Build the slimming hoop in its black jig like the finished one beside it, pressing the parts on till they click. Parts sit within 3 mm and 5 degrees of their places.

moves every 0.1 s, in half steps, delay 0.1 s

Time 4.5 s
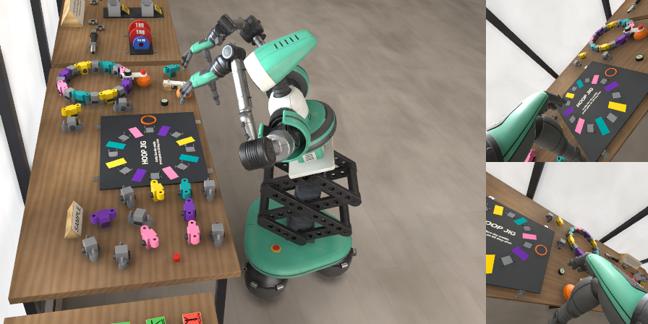C538 R475737706499600500400499509096t515488623i521606624m504606625r487607622l472604602e527722778 L483723621500600500600500491096t515512623i521394624m504394625r487393622l472396602e532732562

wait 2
R500502500
Re503492503 L500502500e506494496
Le512490492
Re509482506 Le516486491
R502504501e509484506 Le516486491
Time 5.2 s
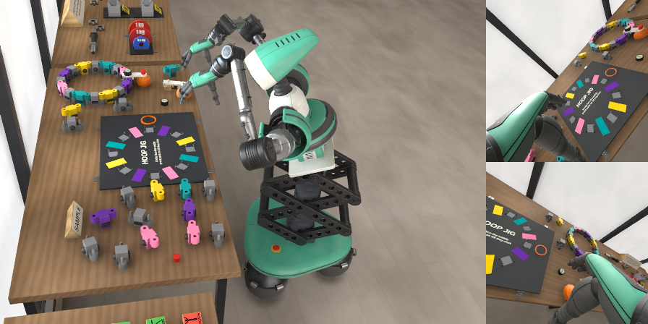C538 R474737706499600500400499509096t515488623i521606624m504606625r487607622l472604602e528720779 L482723621500600500600500491096t515512623i521394624m504394625r487393622l472396602e533731561

Re510478506 L497502501e519482490
Re512474507 Le521478489
Re513470505 L500502500e524476488
Re513468505 Le524474488
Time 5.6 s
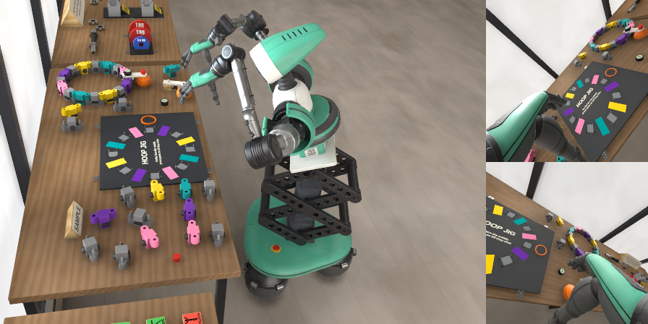C538 R475737706499600500400499509096t515488623i521606624m504606625r487607622l472604602e531714780 L482724621500600500600500491096t515512623i521394624m504394625r487393622l472396602e538726558

R500502500e515466506 Le526472489
R500504500e515466506 Le528470489
Re514468503 Le525470491
Re512468503 L498500499e523470492
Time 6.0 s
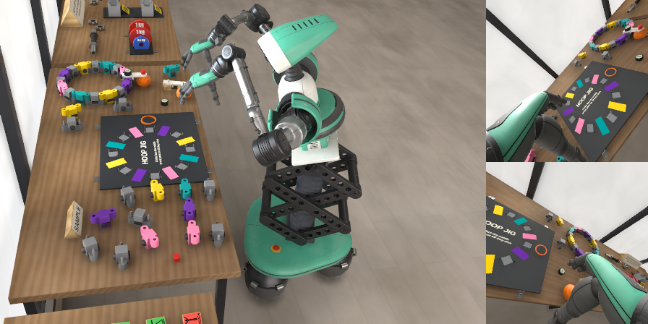C538 R475738706499600500400499509096t515488623i521606624m504606625r487607622l472604602e534707781 L483724621500600500600500491096t515512623i521394624m504394625r487393622l472396602e544719556

Re512468503 Le523470492
Re512466503 Le523468492
R502500501e512464503 L500500500e523466492
Re513462501 Le524462492
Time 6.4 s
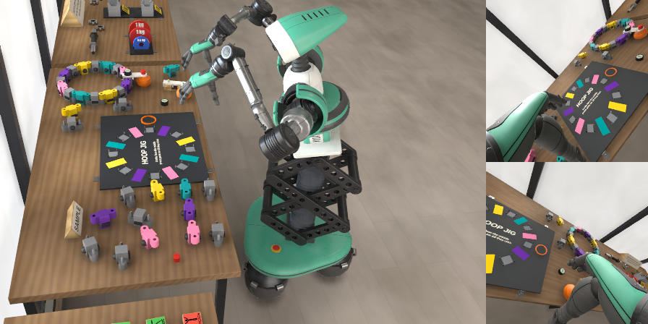C538 R474738706499600500400499509096t515488623i521606624m504606625r487607622l472604602e536702781 L482724621501600500600499491096t515512623i521394624m504394625r487393622l472396602e547715555

Re511464500 Le524462494
R500500500e509466499 L500500500e521464495
Re509466499 Le519466497
Re507468498 Le517468496
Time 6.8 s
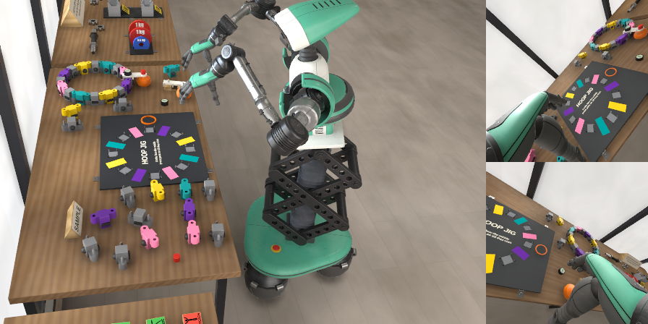C538 R475738706499600500400499509096t515488623i521606624m504606625r487607622l472604602e539692781 L483724621501600500600499491096t515512623i521394624m504394625r487393622l472396602e553705553

R503498499e507466498 Le517464496
Re508464497 Le519460497
Re506468496 L503498499e516462498
Re505476498 Le512472498
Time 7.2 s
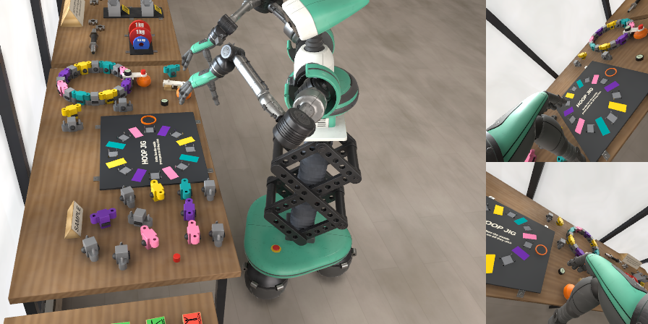C538 R475737706499600500400499509096t515488623i521606624m504606625r487607622l472604602e540687780 L483724621501600500600499491096t515512623i521394624m504394625r487393622l472396602e555699552

Re505480498 Le507478498
R499498502e503486499 L498500499e504484500
Re503488499 Le503486499
L500496500
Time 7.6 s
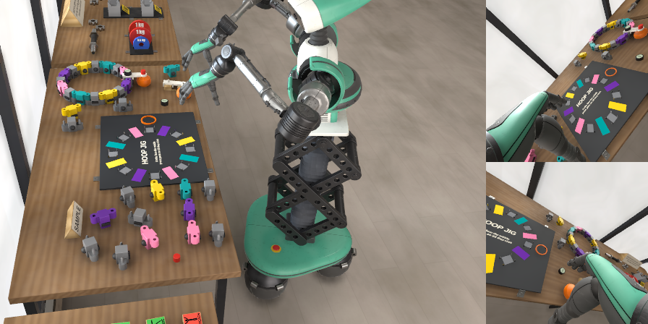C538 R475737706499600500400499509096t515488623i521606624m504606625r487607622l472604602e540682780 L482724621501600500600499491096t515512623i521394624m504394625r487393622l472396602e558693552

hold
hold
hold
hold
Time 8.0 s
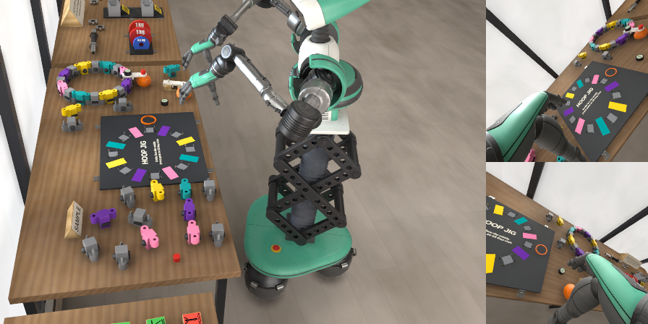C538 R475737706499600500400499509096t515488623i521606624m504606625r487607622l472604602e540682780 L483724621501600500600499491096t515512623i521394624m504394625r487393622l472396602e558693552

hold
hold
B501505497
B504515491
B507529483
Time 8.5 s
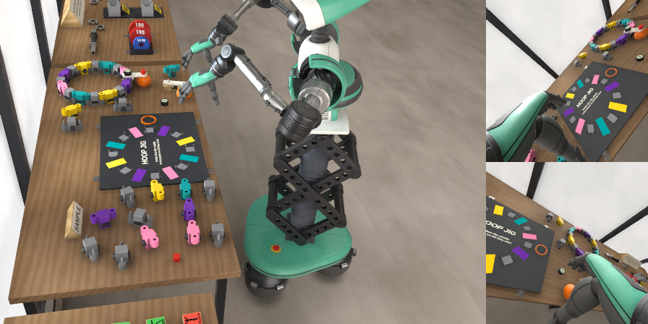C538 R475737706499600500400499509096t515488623i521606624m504606625r487607622l472604602e540682779 L482723621500600500600500491096t515512623i521394624m504394625r487393622l472396602e557693552

B510541475
B513551469
B515558465
B516560463
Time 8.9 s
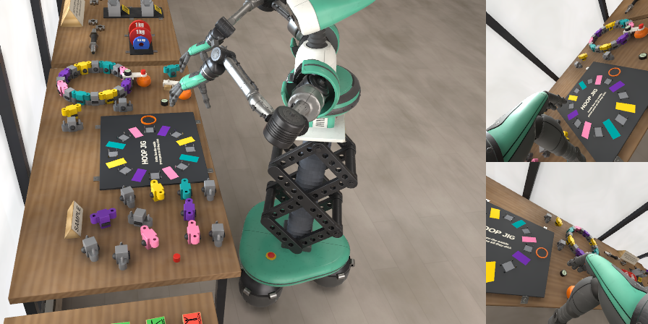C538 R472737699499600500401499516096t515488623i521606624m504606625r487607622l472604602e542682768 L474723614500600500599500484096t515512623i521394624m504394625r487393622l472396602e543693539

B516559464
B515555466
B512548471
B509537477
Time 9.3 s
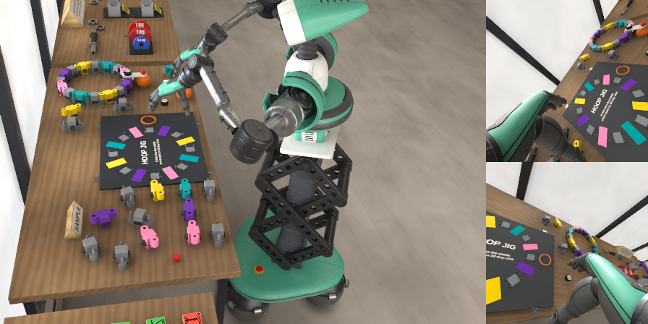C538 R465737688499600501404499526096t515488623i521606624m504606625r487607622l472604602e543682749 L458724602501600500596500474096t515512623i521394624m504394625r487393622l472396602e520693521

B506524485
B503511493
hold
hold
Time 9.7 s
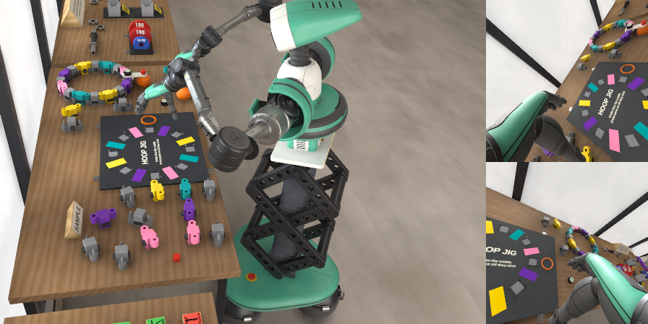C538 R462737682499600501405499531096t515488623i521606624m504606625r487607622l472604602e542681740 L450724598501600500595499469096t515512623i521394624m504394625r487393622l472396602e509693514

hold
hold
hold
hold
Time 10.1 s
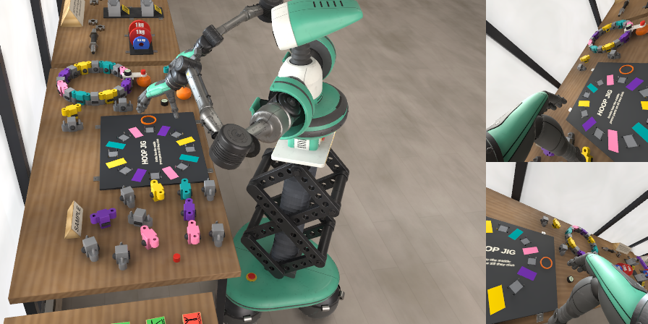C538 R462737684499600501405499531096t515488623i521606624m504606625r487607622l472604602e543681741 L451723599500600500595500469096t515512623i521394624m504394625r487393622l472396602e509693515

hold
hold
hold
Li501500500r500507501l500501500
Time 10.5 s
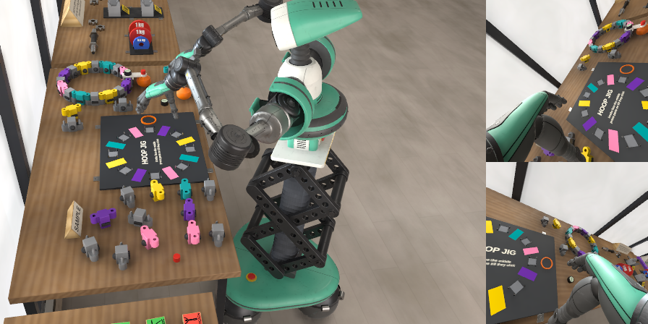C538 R462737683499600501405499531096t515488623i521606624m504606625r487607622l472604602e543681740 L451723599500600500595500469096t515512623i521394624m504394625r487393622l472396602e509693514

Li502500500m501500500r500533498l502518507
Lm502500500r502561474l505549500
Li502500500r502553453l507562474
Lr504528453l505541454
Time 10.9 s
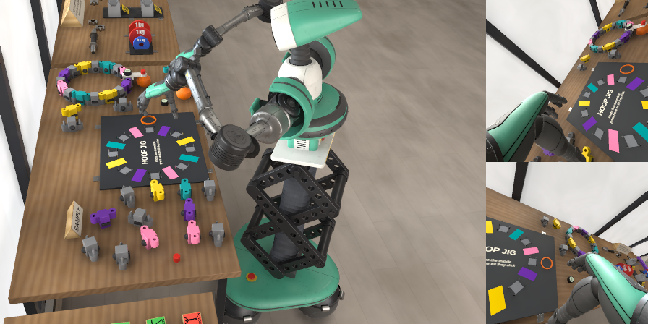C538 R462737683499600501405499531096t515488623i521606624m504606625r487607622l472604602e543681740 L451723599500600500595500469096t515512623i523395624m505394625r486433616l473420609e509693514

Lr502506474l503514463
Lr500501492
Lr500500495l501499493
L497506490500506500500t500495501i500508501m500505500
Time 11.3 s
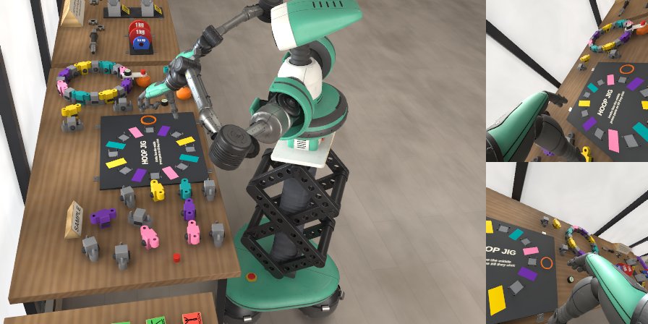C538 R462737683499600501405499531096t515488623i521606624m504606625r487607622l472604602e543681740 L451723599500600500595500469096t515512623i524395624m506394625r490460570l479462564e509693514

L494522472500520500500t500490501i500514501m500511500
L489540446500538500500t500489501i500514500m500512500l500500499
L483556422500554500500t500487500i500511500m500512500
L478566408500562500500t500488500i500511500m500512500
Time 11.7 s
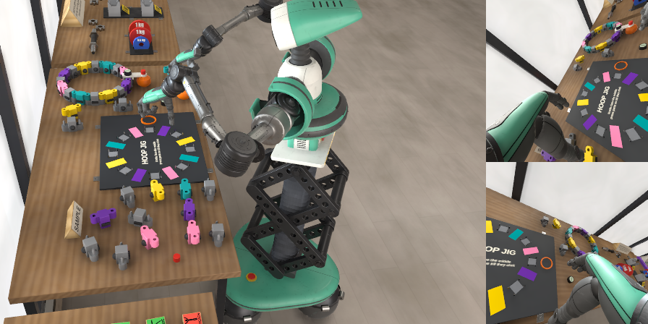C538 R462737684499600501405499531096t515488623i521606624m504606625r487607622l472604602e543681740 L450728593501600500590499455082t515503624i524408625m506404625r490460567l479461560e515698511

L478570403500566500500t500488500i500506500m500512500
L478572403499570502500t500494500i500505500m500505500
L476572402499570502500t500496500m500504500
L476572402499570502500t500490499i499506499m500505499r500500499l500500499
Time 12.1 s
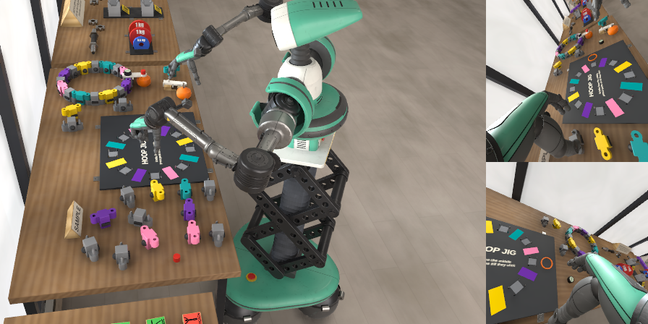C538 R462737683499600501405499531096t515488623i521606624m504606625r487607622l472604602e543682740 L445742573501600500559499420057t515489624i524418625m506417625r490460566l479461560e526705506

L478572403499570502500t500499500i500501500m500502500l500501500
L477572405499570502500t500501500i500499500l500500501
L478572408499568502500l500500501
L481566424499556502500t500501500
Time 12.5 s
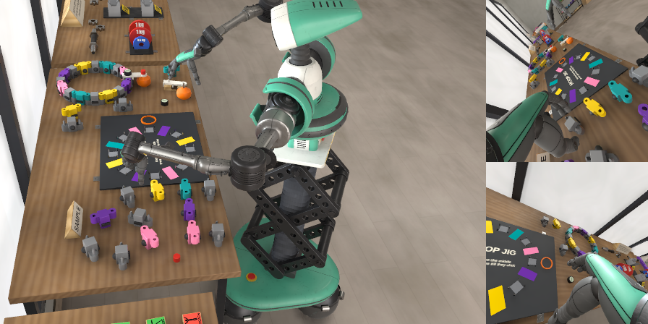C538 R462737683499600501405499531096t515488623i521606624m504606625r487607622l472604602e543681740 L440758552500600500513500401051t515486624i524421625m506420625r490460566l479461560e520703508

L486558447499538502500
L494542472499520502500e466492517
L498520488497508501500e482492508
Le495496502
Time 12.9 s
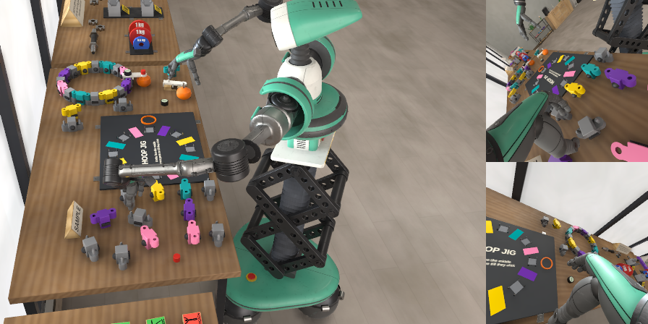C538 R462737683499600501405499531096t515488623i521606624m504606625r487607622l472604602e543681740 L438771540500600501484501401052t515487624i524420625m506420625r490460566l479461560e510702513

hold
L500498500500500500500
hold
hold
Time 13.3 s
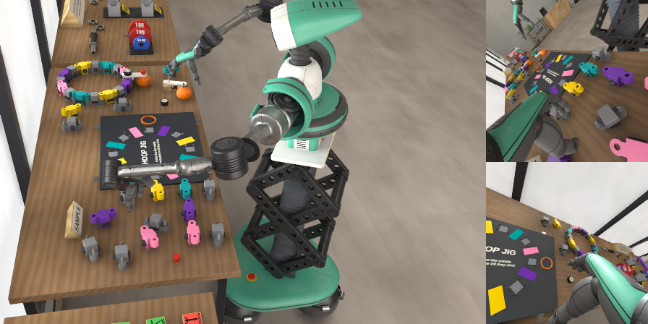C538 R462737683499600501405499531096t515488623i521606624m504606625r487607622l472604602e543682740 L437771540500600500482500402052t515487624i524420625m506420625r490460566l479461560e509701514

hold
L527500491
L552500482
L565500476
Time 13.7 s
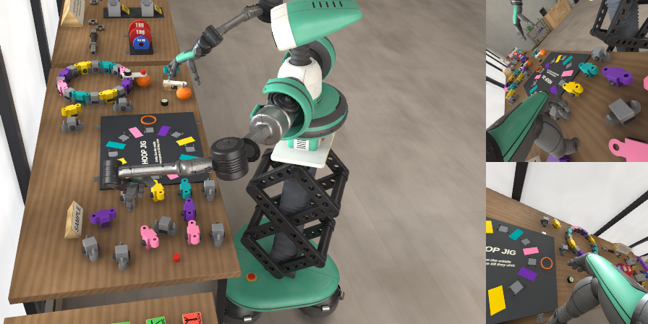C538 R462737683499600501405499531096t515488623i521606624m504606625r487607622l472604602e543682740 L439771539500600500482500402052t515487624i524420625m506420625r490460566l479461560e511702513

L558498478501500498500
L536498486
L512500496
hold
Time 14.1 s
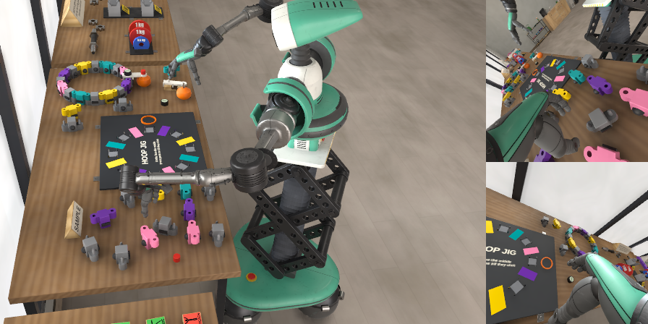C538 R462737683499600501405499531096t515488623i521606624m504606625r487607622l472604602e543682740 L451771535500600500483500402052t515487624i524420625m506420625r490460566l479461560e523705507

hold
hold
hold
hold
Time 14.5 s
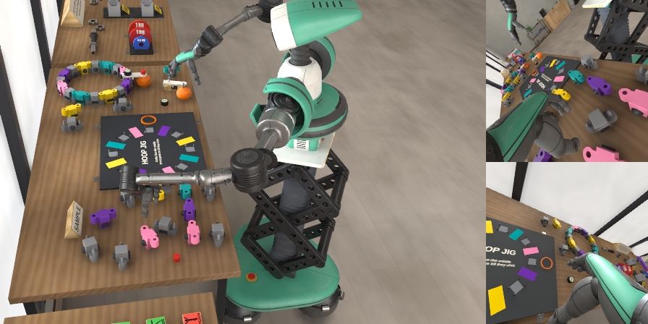C538 R462737683499600501405499531096t515488623i521606624m504606625r487607622l472604602e543682740 L451771535500600500483500402052t515487624i524420625m506420625r490460566l479461560e523705507

hold
L524512494500502500500
L546526486500504500500
L557534481500504500500
L549536485499504502500
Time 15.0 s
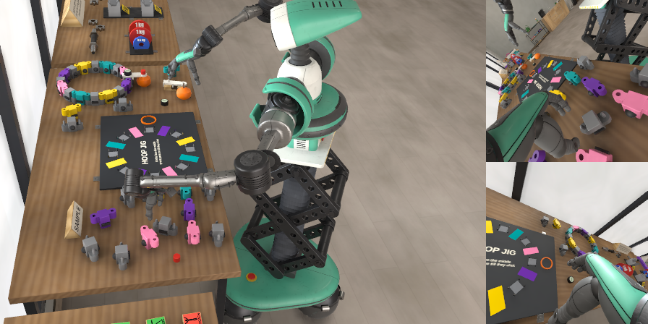C538 R462737683499600501405499531096t515488623i521606624m504606625r487607622l472604602e543682740 L455774534500600500481500402052t515487624i524420625m506420625r490460566l479461560e527707506

L532538491
L514536497
L504522500
L500508500
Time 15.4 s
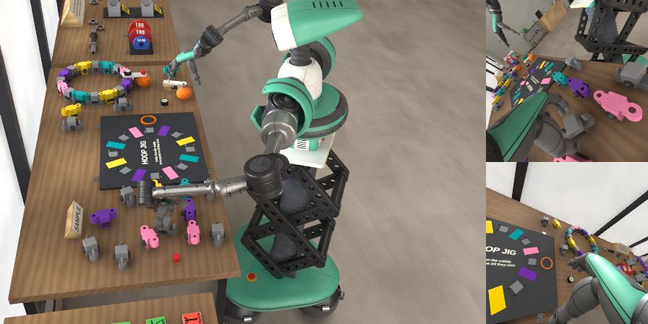C538 R462737683499600501405499531096t515488623i521606624m504606625r487607622l472604602e543682740 L463782532500600500479499402052t515487624i524420625m506420625r490460566l479461560e532708505

hold
Lt500497500i500503500m500503500
Lt500491500i500508500m500508500
Lt500488500i500512500m500512500
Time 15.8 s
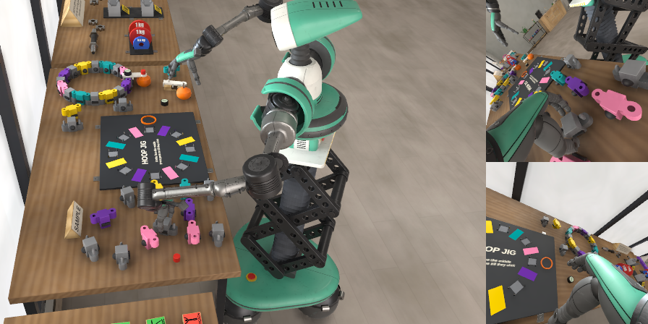C538 R462737683499600501405499531096t515488623i521606624m504606625r487607622l472604602e543682740 L462783532500600500479500402049t515485624i524422625m506421625r490460566l479461560e532708505

Lt500489500i500512500m500512500
Lt500490500i500512500m500512500
Lt500497499i500501499m500501499l500500499
Lt501486496i499503498m500503497r500499498l500500498
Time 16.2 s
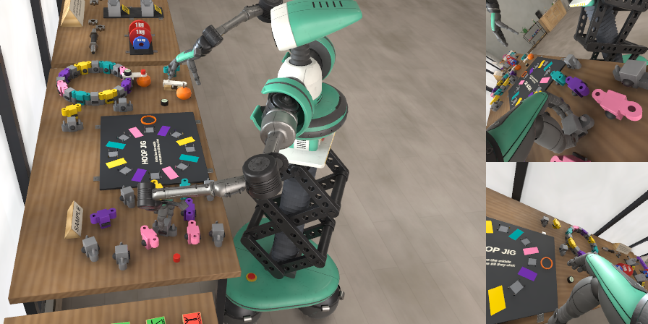C538 R462737683499600501405499531096t515488623i521606624m504606625r487607622l472604602e543682740 L462783532500600500479500402032t515479625i524433626m506432627r490460566l479461560e532708505

Lt502477493i498506497m500507496r500500497l501500497
Lt502478493i498509497m500510496r500500497
Lt502478494i499512497m500512496r500500497l501499497
Lt502479494i499513497r500500497
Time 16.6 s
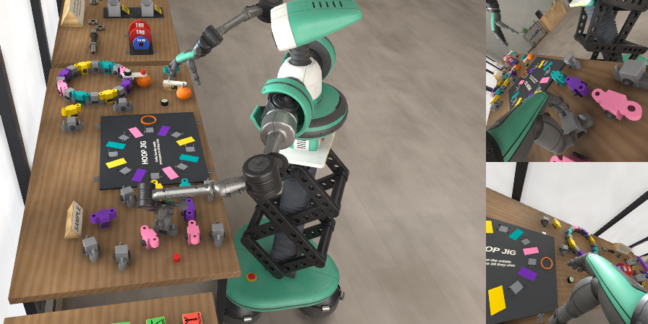C538 R462737683499600501405499531096t515488623i521606624m504606625r487607622l472604602e543682740 L462783532500600500480500402031t515476624i523430625m506430625r490460562l479461556e532708505

Lr500500497l500500498
Lr500500497l500500498
L500496500
L500474500r500499498l500499498
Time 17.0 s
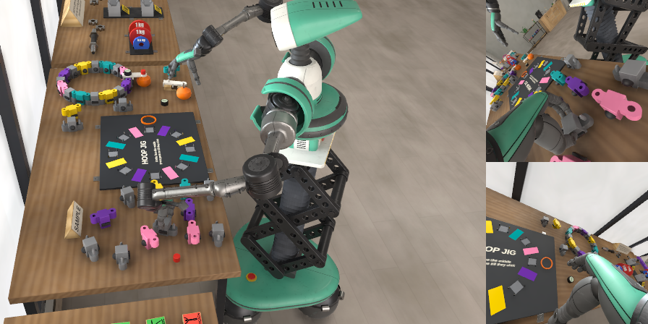C538 R462737683499600501405499531096t515488623i521606624m504606625r487607622l472604602e543682740 L462783532500600500479500402031t515476624i524431625m507430625r490460559l479460554e532708505

L499448502
L492420516500502500500
L480404535501506498500r499499499l500499499
L460424564501512498500
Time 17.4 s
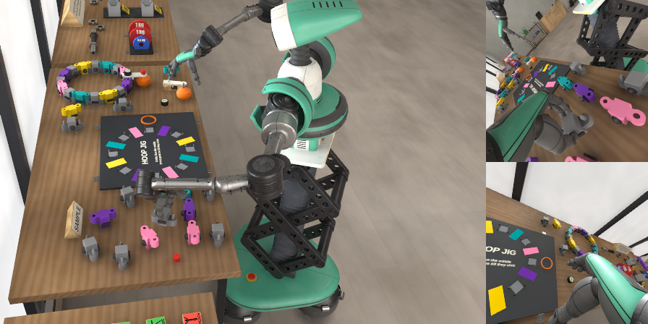C538 R462737683499600501405499531096t515488623i521606624m504606625r487607622l472604602e543682740 L461770534499600500478500402031t515476624i524431625m507430625r490459557l478459552e533708505

L443460591500516500500
L432486607500516500500r500499499l500500499
L432496609500516500500
L434498609500516500500e400468553
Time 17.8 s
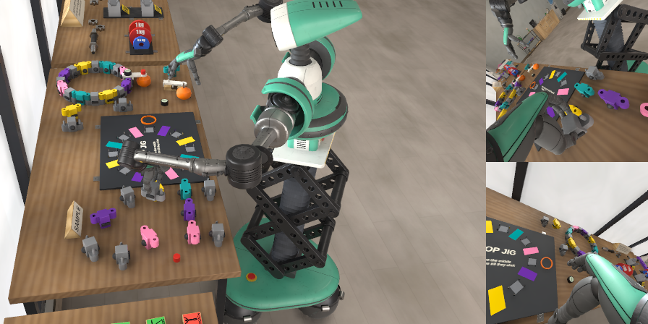C538 R462737683499600501405499531096t515488623i521606624m504606625r487607622l472604602e543682740 L449762553500600500468500405031t515476624i524431625m507430625r490458556l478459551e519703509

L434498609501518503500e401466566
L432498609501518503500
L434502609501516503500
L432500609501516503500
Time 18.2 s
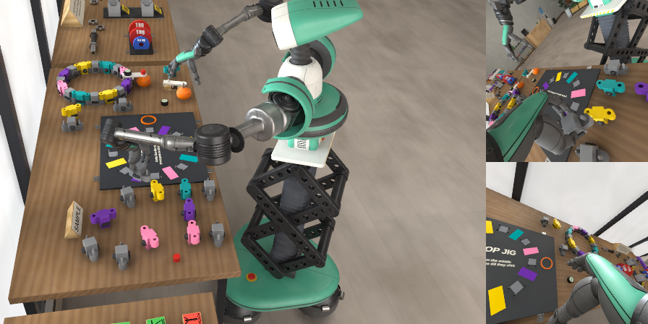C538 R462737683499600501405499531096t515488623i521606624m504606625r487607622l472604602e543681740 L435762576500600500456500410031t515476624i524431625m507430625r490458556l478459551e498697523

L432502607499516502500e419500612
L437518600499516502500
L445536586501514503500
L466552553502508501500
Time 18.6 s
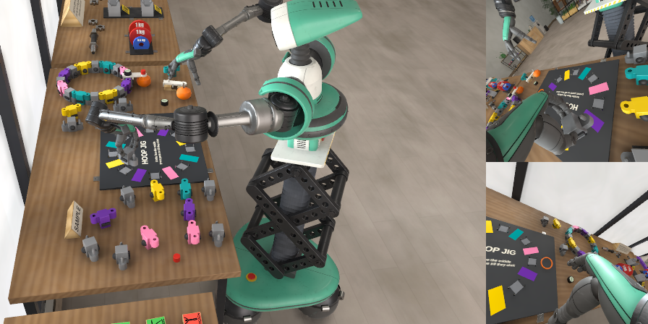C538 R462737683499600501405499531096t515488623i521606624m504606625r487607622l472604602e543681740 L421765598500600500446500416031t515476624i524431625m507430625r490458556l478459551e481698546

L488554519
L498536499
hold
L499500497
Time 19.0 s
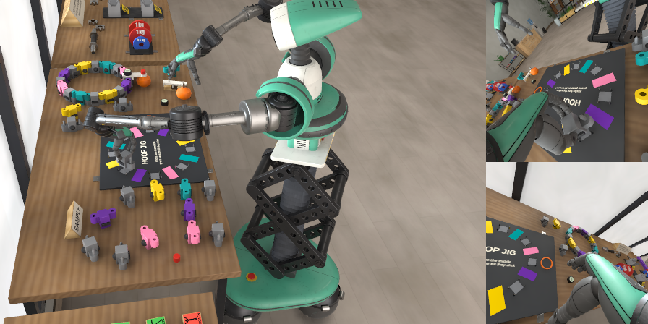C538 R462737683499600501405499531096t515488623i521606624m504606625r487607622l472604602e543681740 L418773602500600500444500417031t515476624i524431625m507430625r490458556l478459551e476705557

hold
L500500500
hold
hold
hold
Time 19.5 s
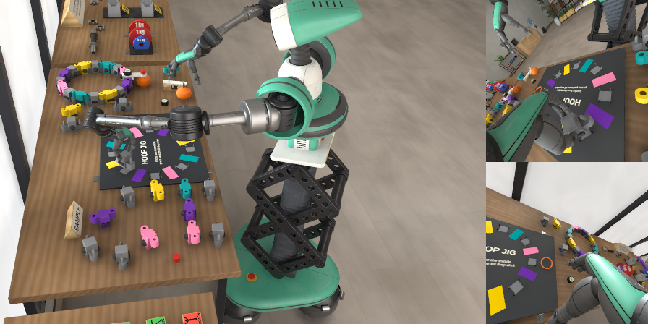C538 R462737683499600501405499531096t515488623i521606624m504606625r487607622l472604602e543681740 L418774602500600500444500417031t515476624i524431625m507430625r490458556l478459551e476705557

hold
L497502501
L496506505498496499500
L496516505
L497524501
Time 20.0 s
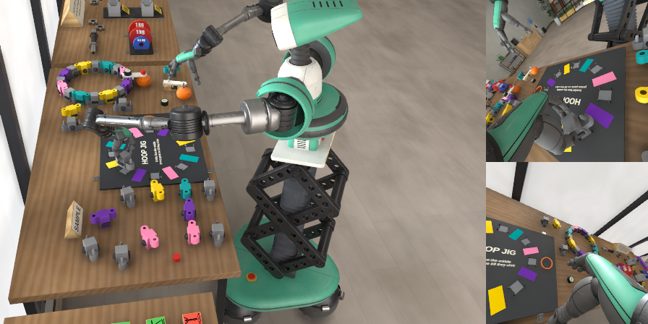C538 R462737683499600501405499531096t515488623i521606624m504606625r487607622l472604602e543681740 L417775603500600500445500416031t515476624i524431625m507430625r490458556l478459551e476706559

L500524500
L501518498
L502516501
L500514500
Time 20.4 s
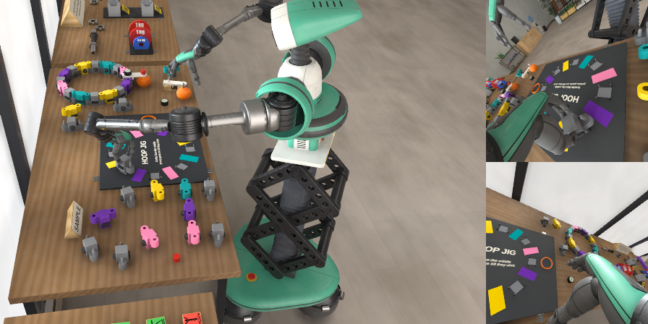C538 R462737683499600501405499531096t515488623i521606624m504606625r487607622l472604602e543681740 L417779603500600499445500416031t515476624i524431625m507430625r490458556l478459551e476708560

hold
L500502500
hold
hold
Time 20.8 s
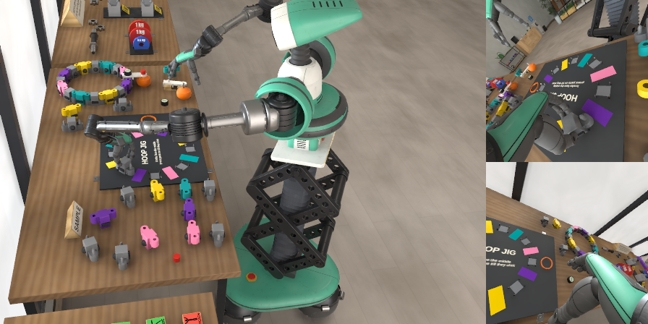C538 R462737683499600501405499531096t515488623i521606624m504606625r487607622l472604602e543681740 L417781603500600499445500416031t516476624i524431625m507431625r490458556l478459551e476709561

Lt501489498i499506499m499506498
Lt501500500i500501500m500501500
Lt500501500i500499500m500499500
Lt500501500i500498500m500498500
Lt500501500i500498500m500498500
Lt500502500i500497500m500497500
Lt500504500i500496500m500495500r500500503l500500502
Lm500496500r500501504l500501503
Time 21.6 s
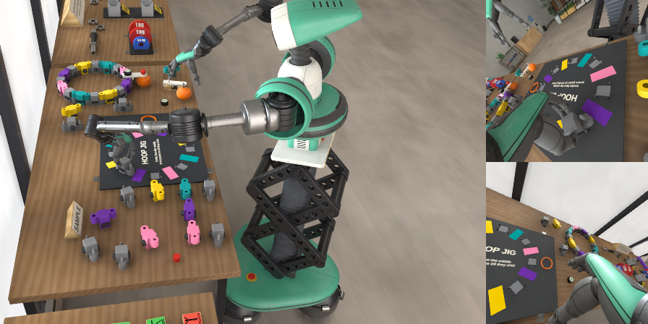C538 R462737683499600501405499531096t515488623i521606624m504606625r487607622l472604602e543681740 L417781603500600499445500416038t516480624i524427625m506427625r490458556l478459551e476709561

Lr500503504l501502506
Li500499500r500501505
R508500514500502500500 L501486496500498500500r500500504l500500503
R520500536500506500500 L501462492500496500500t499500500r500499503l500500502
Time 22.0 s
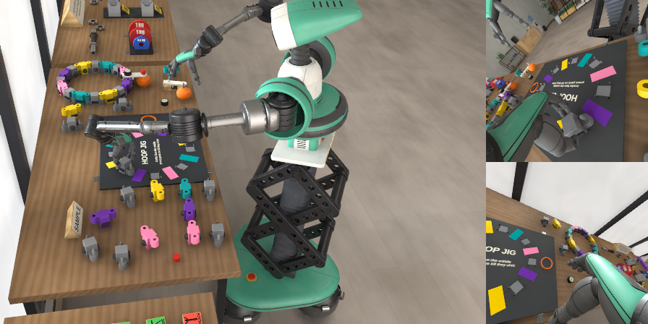C538 R462737683499600501405499531096t515488623i521606624m504606625r487607622l472604602e543681740 L417781603500600499445500416044t516482624i524424625m506424625r490460562l478461557e476709561

R535498565500510500500 L506444468500480500500t499504500i500496500m500496500r500500502
R548498592500514500500 L512440432500458500500r500500502l501500501
R557498606500516500500 L519454398500438500500l501500501
R560498610500516500500 L523476382502426501500r500500501e584474361
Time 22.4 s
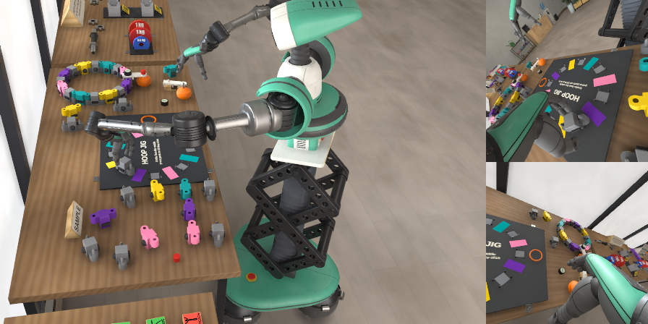C538 R470737699499600500408499539096t515488623i521606624m504606625r487607622l472604602e554684747 L419770593500600499464499407051t515486624i524421625m506420625r490459565l479460559e480703547

R560498610500516500500 L522494378502422501500e596488376
R559500611501516498500 L522502378503422499500e601500396
R558500615501518498500 L520502377501422498500
R556500614500518500500 L521500375500422500500
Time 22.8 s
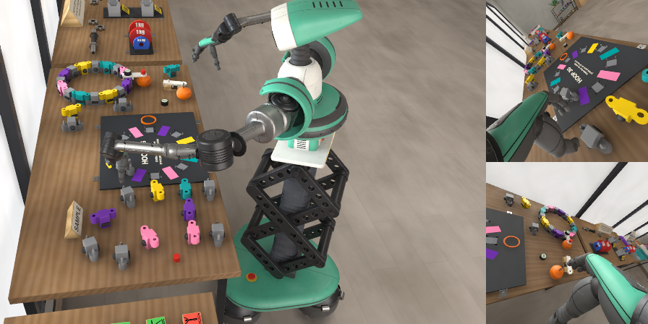C538 R483737723499600500413499550096t515488623i521606624m504606625r487607622l472604602e576692754 L423769567500600500520500402052t515486624i524420625m506420625r490459566l479461559e499700521

R557500613500516500500 L523500376500422500500
R558500611501516498500 L523498376500422500500
R550500597501516498500 L520500377500422500500
R537500575500512500500 L520502377500422500500e584522477
